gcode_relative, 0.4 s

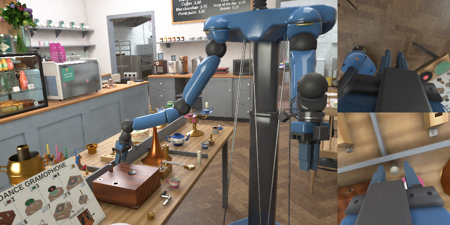R 431 -662 86, 4 -34 -94, -99 -10 0, 48. L 689 346 366, 20 4 -98, 80 -58 14, 18. Base. Camera 1502 446 709, -80 -56 -23, -56 82 -5

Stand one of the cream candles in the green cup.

T1 G91 G1 X-0.8 Y0.3 Z-17.3
